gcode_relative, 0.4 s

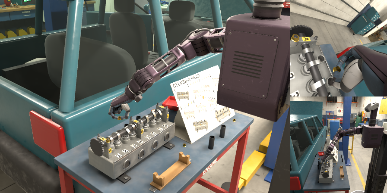R 560 -18 999, 1 0 -100, 85 52 0, 4, tips 15 25 90, 16 47 92, 5 37 56, -8 35 50, -18 34 45. Base. Camera -157 695 1559, 58 -71 -41, -77 -64 2

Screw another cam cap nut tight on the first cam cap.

G91 G1 X-2.1 Y0.6 Z1.0 A-0.1 B-0.2 C0.0 S0.0
M100 (base) -1.8 1.0 0.0
